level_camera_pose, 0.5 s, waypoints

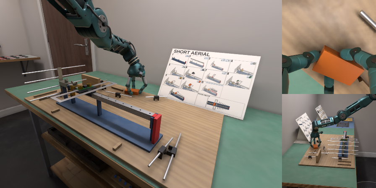R -17 285 739, 0 100 0, -97 0 24, 44, tips 0 -27 152, 27 15 152, -28 16 152. Base. Camera 315, 2 38 93, 100 -5 0
R496571435500600500403500524044t500500500i500500500m500500500 B500500500

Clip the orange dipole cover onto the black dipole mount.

R496571435500600500403500524026t500527486i462478474m538478476
